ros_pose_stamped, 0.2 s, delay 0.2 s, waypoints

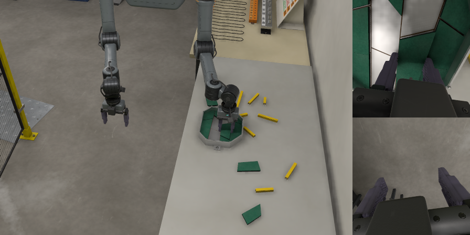R 491 -101 59, 0 0 -100, 0 -100 0, 94. L 411 417 29, 0 0 -100, 1 100 0, 47. Base. Camera 1803 418 1301, -74 -13 -66, -18 98 1
right_pose: {position: {x: 0.4908, y: -0.1008, z: 0.0592}, orientation: {x: -1.000, y: 0.000, z: 0.000, w: 0.000}}
right_gripper: {position: 0.0940}
left_pose: {position: {x: 0.4113, y: 0.4172, z: 0.0294}, orientation: {x: -0.006, y: -1.000, z: 0.000, w: 0.001}}
left_gripper: {position: 0.0466}
base: {forward: 0.0000, left: 0.0000, turn_left: 0.000}

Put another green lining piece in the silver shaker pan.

left_pose: {position: {x: 0.4110, y: 0.4174, z: 0.0295}, orientation: {x: -0.011, y: -1.000, z: -0.002, w: -0.002}}
left_gripper: {position: 0.0516}
base: {forward: 0.0000, left: -0.0004, turn_left: -0.001}
